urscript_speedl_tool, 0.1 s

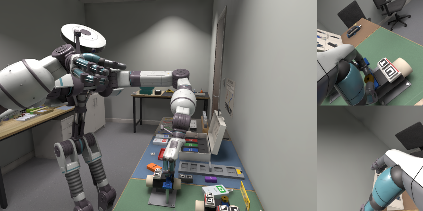R -136 31 604, 97 17 -16, -18 13 -98, 119, tips 21 -14 152, 30 130 154, 6 130 155. L 58 523 845, 1 100 0, 32 0 95, 9, tips 25 -36 133, 26 -76 135, 9 -56 79. Base. Camera 626, 0 22 97, 100 0 0

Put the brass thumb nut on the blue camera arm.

speedl(in_tool([0.000, 0.000, 0.000, 0.00, 0.00, 0.00]), a=5) # right
rq_move(0) # right
set_thumb([0.000, 0.000, 0.000]) # right
set_index([0.000, 0.000, 0.000]) # right
set_middle([0.000, 0.000, 0.000]) # right
speedl(in_tool([0.004, -0.007, -0.006, 0.00, -0.02, 1.13]), a=5) # left
rq_move(255) # left
set_thumb([0.000, 0.000, 0.000]) # left
set_index([0.000, 0.000, 0.000]) # left
set_middle([0.000, 0.000, 0.000]) # left
set_base([0.000, 0.000, 0.00])
